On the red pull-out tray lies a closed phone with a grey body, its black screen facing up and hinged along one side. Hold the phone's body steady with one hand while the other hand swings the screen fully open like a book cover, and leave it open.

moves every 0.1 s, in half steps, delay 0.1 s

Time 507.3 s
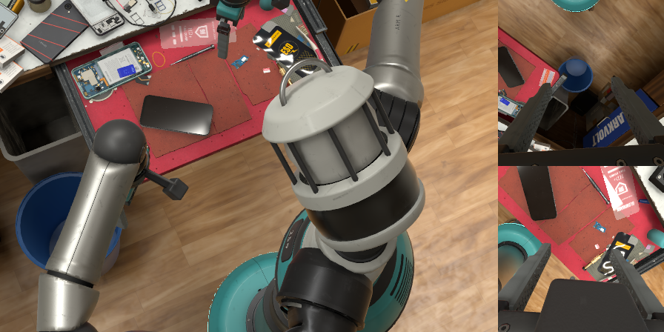C570 R512810428499600501533500594080e580758424 L474789339500600500466500406080e461737272

hold
R492518488502498509500e509518494 L498502502503494493500
R479544470504494521500e526544482 L495506505506488481500
R472560456507490530500 L492508509510482471500
R470562456506490532500 L494508511510480469500
R470560456506490532500 L494508509510480469500
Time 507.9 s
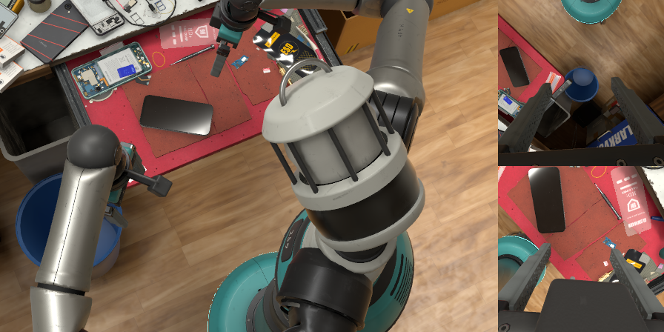C570 R508820421483599504528501596080e584766420 L473790340515599506476509403080e461740270

R470560456508490532500 L494506509511482472500
R470560456508490532500 L492506509511482472500
R470560454506490532500 L492506511510480471500
R470560454506490532500 L492506511510480469500
R470558454508488532500 L492506511510480469500
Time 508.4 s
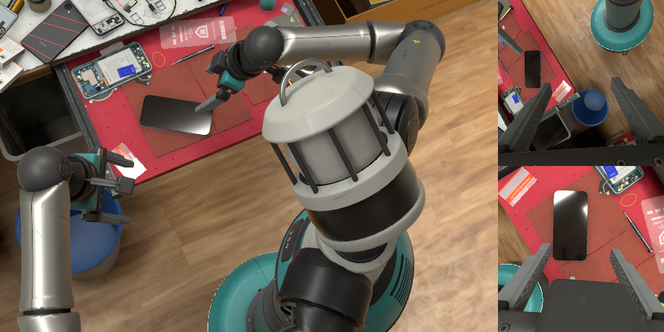C570 R500836409455589507518501598080e594781409 L471791343540590520498522402080e461748266

R480542466506492523500 L490506510510482471500
R491520484 L490504510510482471500
L491504513510480471500
L492504511510480471500
R502498502500500500500 L490502510512480470500
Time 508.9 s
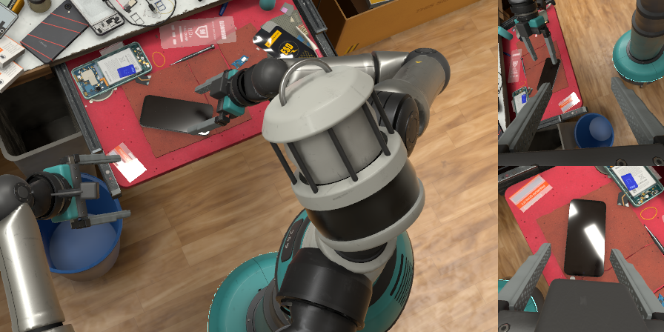C570 R496844403443582508514500599080e598789400 L469792346558573536523528407080e462756263

L488504510512480470500
R500500500 L488504512510482471500
L490502512510482471500
L492500509508486479500
L496502501504492491500
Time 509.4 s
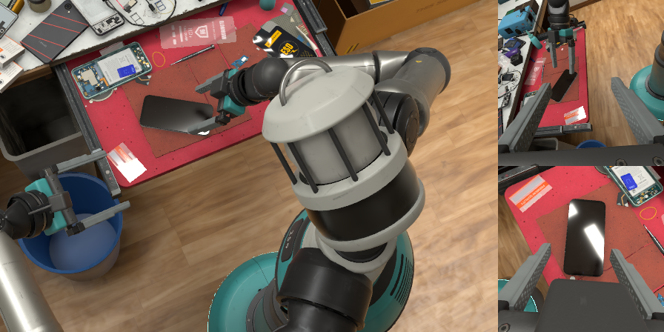C570 R496844404443582508514500599080e598789400 L465793349567552553546527415080e464764262

L498500502500498498500
hold
L500500500
hold
R493512503 L497500504503496493500
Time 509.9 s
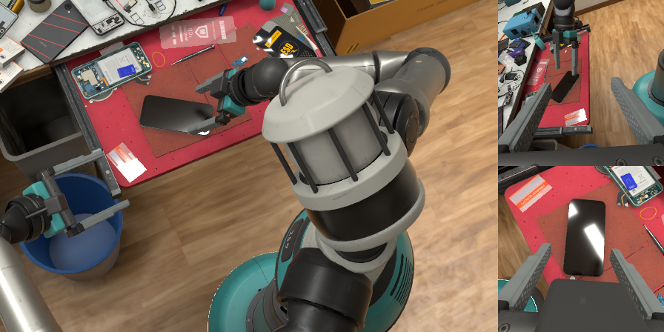C570 R496844404443582508514500599080e598789400 L465793349567550554548526416080e465765262

R482532509 L492502509506488481500
R477540512 L488504510510482471500
R480538510 L486502510510480469500
R484534507500498500500 L486502510510480469500
R486530508 L486502512510480471500
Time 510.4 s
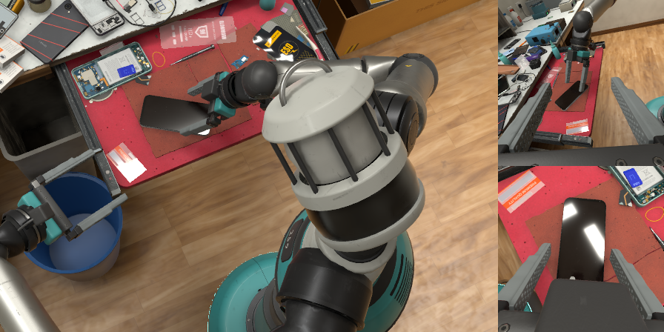C570 R492852406443582508514500599080e593793399 L462793351568531566564520425080e467771261

R489526504 L484502511510480471500
R492522500 L484502511510482469500
R496516499 L484502511512482470500
L484502511510480471500e522540500
L487502506506484479500e520532500
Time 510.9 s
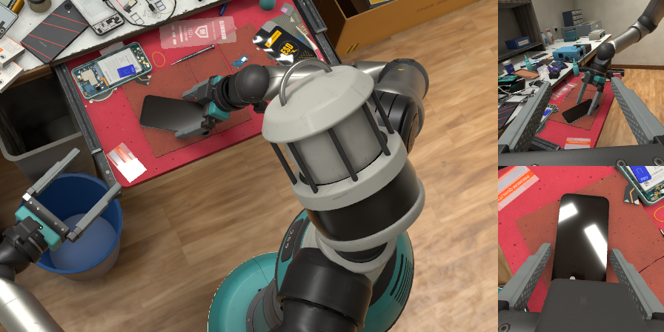C570 R490858407443582507513500599080e590795398 L458794354560506579579506439080e471779261

Le510516500
hold
hold
R500500500500500500478
hold
